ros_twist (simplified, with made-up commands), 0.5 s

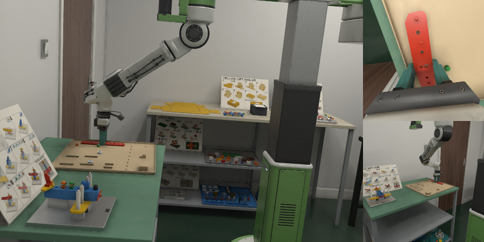R 733 -349 17, 0 0 -100, -7 100 0, 46. Base. Camera 383 1546 528, -2 -98 -20, -100 0 7

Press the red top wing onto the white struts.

twist: {linear: {x: -0.006, y: 0.050, z: 0.056}, angular: {x: 0.00, y: 0.00, z: -0.11}}
gripper: {position: 0.037}
cmd_vel: {linear: {x: 0.000, y: 0.000}, angular: {z: 0.000}}
